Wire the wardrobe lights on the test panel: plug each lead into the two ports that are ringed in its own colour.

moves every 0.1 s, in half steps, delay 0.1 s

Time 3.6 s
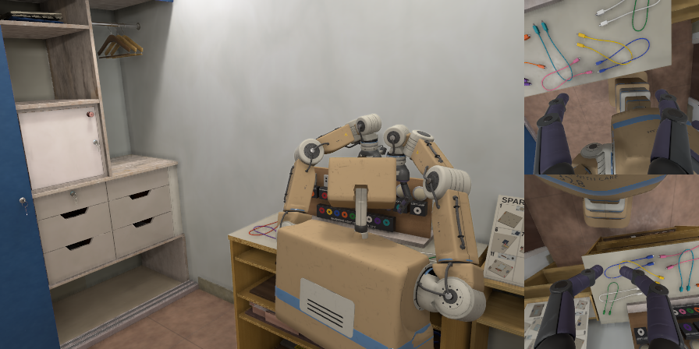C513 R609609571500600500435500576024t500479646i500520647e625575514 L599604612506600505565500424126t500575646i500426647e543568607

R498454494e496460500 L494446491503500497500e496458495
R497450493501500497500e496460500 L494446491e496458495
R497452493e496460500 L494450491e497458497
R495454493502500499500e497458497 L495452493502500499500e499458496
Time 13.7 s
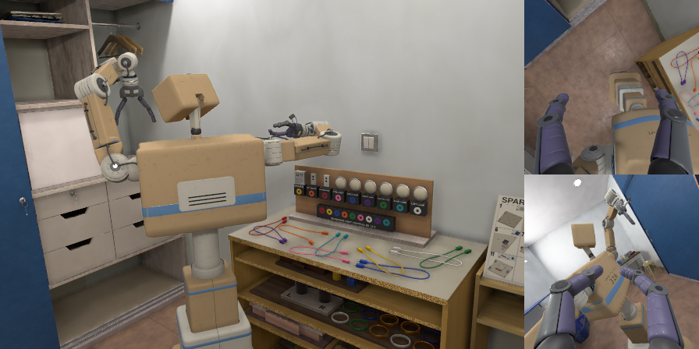C513 R520562710412481456456569557024t500479646i500520647e576573667 L373541671496599515595500532126t500575646i500426647e357507614

R621594508369564440500
R631616510352570442500
R646626498349578450500
R652618476359582459500
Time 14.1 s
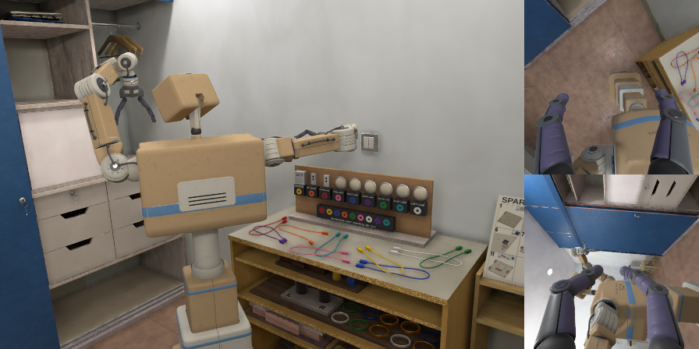C513 R548585713401506513502597475024t500479646i500520647e582562648 L373541671496599515595500532126t500575646i500426647e357507614

R656602453370584466500e494442464
R651578431388584471500e489446472
R647556416399584473500e486446480
R635532407414582474500e484450487
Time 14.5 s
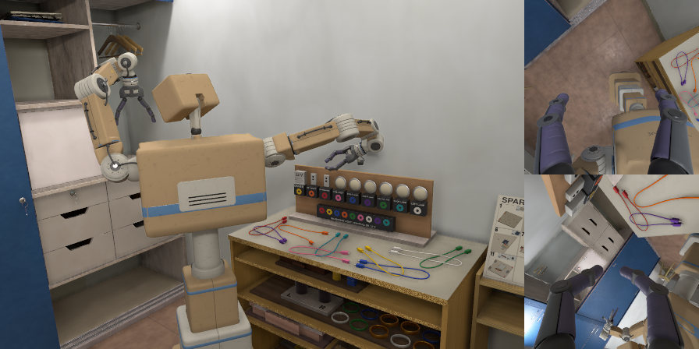C513 R582606703428555542478540411024t500479646i500520647e579550641 L373541671496599515595500532126t500575646i500426647e357507614

R626512405426580476500e482452492
R611494404439574477500
R594482411450566477500
R576474420460556479500
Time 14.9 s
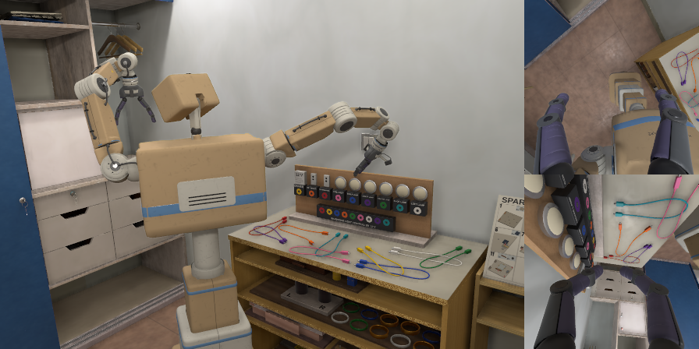C513 R611608681467587536428501430024t500479646i500520647e576541639 L373541671496599515595500532126t500575646i500426647e357507614

R563472430467548483500e485474506
R545474446477538485500
R533478459482528488500
R518484474490518491500
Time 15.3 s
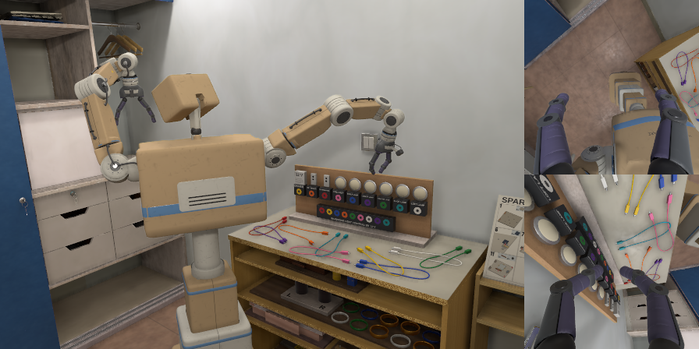C513 R622603670485595526411499453024t500479646i500520647e573536639 L373541671495599515595500532126t500575646i500426647e357508614

R506492487
hold
hold
hold
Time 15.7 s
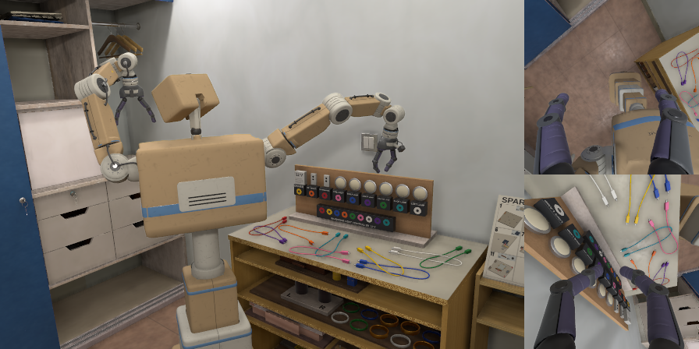C513 R624602668489597524409500458024t500479646i500520647e573535639 L373541671495599515595500532126t500575646i500426647e357508614

R497498499500500500500
R496502500
R486522508499502503500
R472548517498508505500
R461574526498522505500
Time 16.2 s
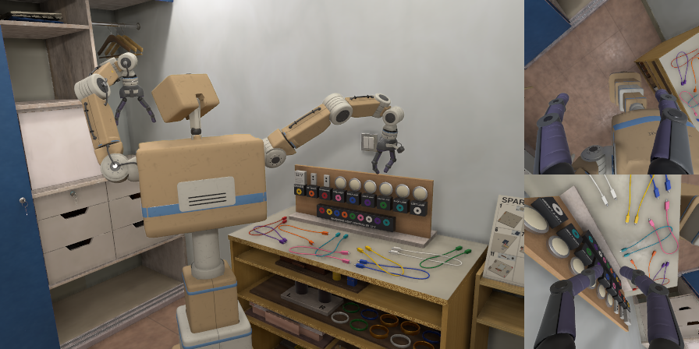C513 R623606669488597523409499460024t500479646i500520647e574537636 L372541671496599515595500532126t500575646i500426647e357508614

R451590534496534506500e522548435
R446598538498542505500e521560440
R443606542499548503500
R444604544502552499500
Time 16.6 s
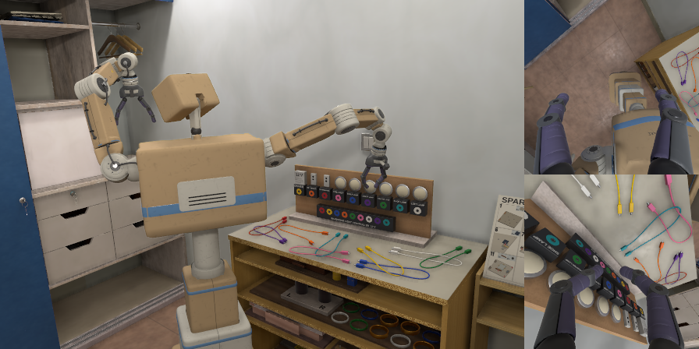C513 R612627677490597524401494485024t500479646i500520647e579550623 L373541671496599515595500532126t500575646i500426647e357507614

R440606545503556497500
R440608543507560495500
R440608543509560494500
R443604540512558491500
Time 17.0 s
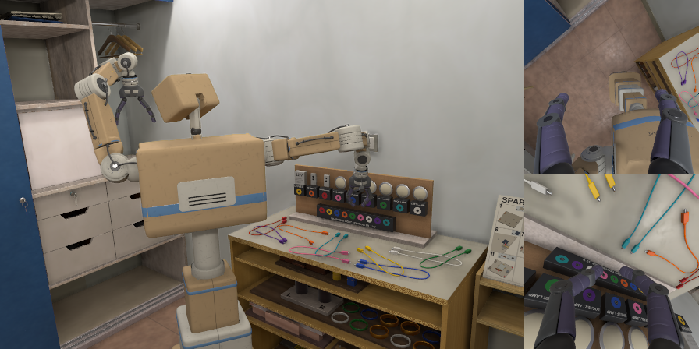C513 R599654689506596528405496531024t500479646i500520647e582567620 L372541671496599515595500532126t500575646i500426647e357507614

R451596533512552491500
R464582523510540492500
R480562510503524492500e505532535
R492538501502512495500
